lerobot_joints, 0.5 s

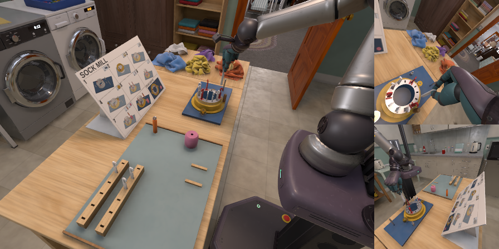R joints 84 37 66 106 -85 48 84, 470 -330 210, 3 -5 -100, 51 -86 6, 0, tips 15 39 124, 16 53 125, 7 45 63, -10 42 56, -22 42 51. Torso joints 618. Base. Camera 286 516 624, 28 -69 -67, -90 -43 7
{"j1.pos": 83.8, "j2.pos": 37.2, "j3.pos": 65.5, "j4.pos": 106.2, "j5.pos": -84.9, "j6.pos": 47.7, "j7.pos": 83.7, "grip.pos": 0, "thumb_x.pos": 15.1, "thumb_y.pos": 38.8, "thumb_z.pos": 123.8, "index_x.pos": 16.4, "index_y.pos": 53.1, "index_z.pos": 125.2, "middle_x.pos": 6.7, "middle_y.pos": 44.9, "middle_z.pos": 62.9, "ring_x.pos": -9.8, "ring_y.pos": 42.4, "ring_z.pos": 55.8, "little_x.pos": -21.8, "little_y.pos": 41.6, "little_z.pos": 50.5, "t1.pos": 618.2, "forward.pos": 0.0, "left.pos": 0.0, "turn_left.pos": 0.0}

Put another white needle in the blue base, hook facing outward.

{"j1.pos": 79.9, "j2.pos": 40.8, "j3.pos": 59.8, "j4.pos": 108.3, "j5.pos": -93.7, "j6.pos": 45.6, "j7.pos": 92.2, "grip.pos": 0, "thumb_x.pos": 16.1, "thumb_y.pos": 47.2, "thumb_z.pos": 121.0, "index_x.pos": 18.5, "index_y.pos": 44.2, "index_z.pos": 121.9, "middle_x.pos": 6.7, "middle_y.pos": 44.9, "middle_z.pos": 62.7, "ring_x.pos": -9.9, "ring_y.pos": 42.6, "ring_z.pos": 55.7, "little_x.pos": -21.1, "little_y.pos": 40.9, "little_z.pos": 51.2, "t1.pos": 618.3, "forward.pos": 0.0, "left.pos": 0.0, "turn_left.pos": 0.0}
